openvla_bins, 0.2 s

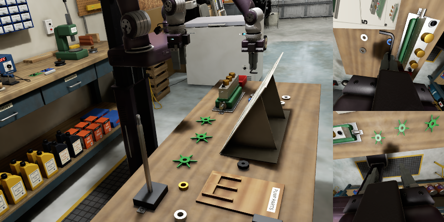R 53 -188 1167, 11 91 41, -38 42 -83, 60. L 400 -205 1349, 11 91 40, -88 -10 46, 6. Base. Camera 1385, -11 -91 -40

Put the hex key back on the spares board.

128 127 129 128 128 128 163 128 128 129 128 128 128 0 128 124 128
